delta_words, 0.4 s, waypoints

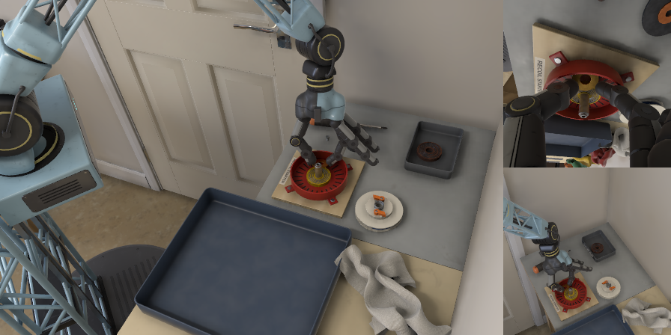R 42 890 812, -5 94 -33, 98 0 -17, 23, tips 0 -24 176, 30 125 157, 0 22 178, -30 122 159. Base. Camera 936, -11 74 66, 99 14 0

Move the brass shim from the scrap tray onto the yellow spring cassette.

R down 2 tipaway 0 close 7t500505500i500500500m500496500r500503498 B500500500
